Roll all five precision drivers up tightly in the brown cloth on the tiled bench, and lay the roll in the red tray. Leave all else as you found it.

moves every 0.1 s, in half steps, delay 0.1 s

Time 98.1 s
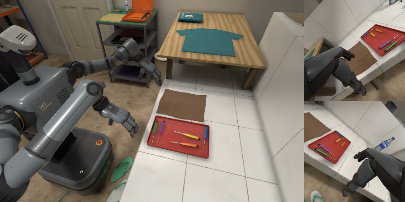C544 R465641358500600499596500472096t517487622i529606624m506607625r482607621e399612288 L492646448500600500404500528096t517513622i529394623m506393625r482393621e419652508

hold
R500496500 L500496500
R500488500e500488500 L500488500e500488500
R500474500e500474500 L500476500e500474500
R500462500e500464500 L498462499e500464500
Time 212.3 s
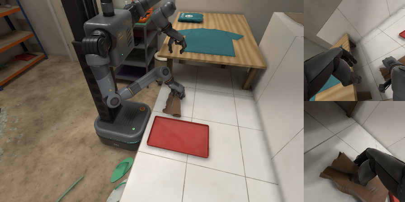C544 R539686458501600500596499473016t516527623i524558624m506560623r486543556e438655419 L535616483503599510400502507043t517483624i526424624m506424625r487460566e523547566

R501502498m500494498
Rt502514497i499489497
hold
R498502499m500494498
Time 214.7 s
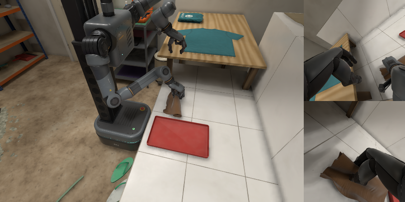C544 R539686458501600500596499473013t514526623i524556626m506557624r486543556e439655419 L535616483503599510400502507043t517483624i526424624m506424625r487460566e523547566

hold
hold
hold
hold
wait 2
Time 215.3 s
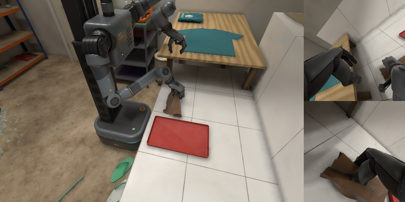C544 R539686458501600500596499473013t514526623i524556626m506557624r486543556e439655419 L535616483503599510400502507043t517483624i526424624m506424625r487460566e523547566

hold
hold
hold
hold
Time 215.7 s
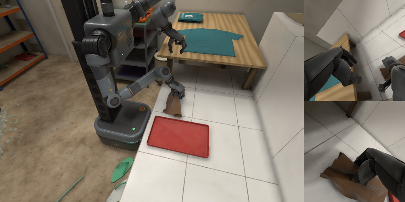C544 R539686458501600500596499473013t514526623i524556626m506557624r486543556e439655419 L535616483503599510400502507043t517483624i526424624m506424625r487460566e523547566

hold
hold
hold
hold
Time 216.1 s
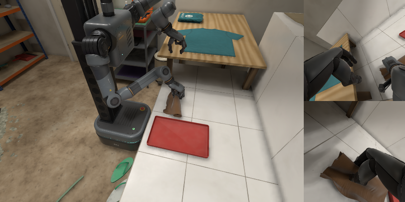C544 R539686458501600500596499473013t514526623i524556626m506557624r486543556e439655419 L535616483503599510400502507043t517483624i526424624m506424625r487460566e523547566

hold
hold
Rt504518496
hold
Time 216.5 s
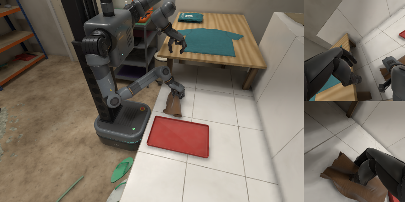C544 R539686458501600500596499473013t514526623i524555626m506557624r486543556e439655419 L535616483503599510400502507043t517483624i526424624m506424625r487460566e523547566

Rm500493497
Ri499487496
hold
Rt504519495
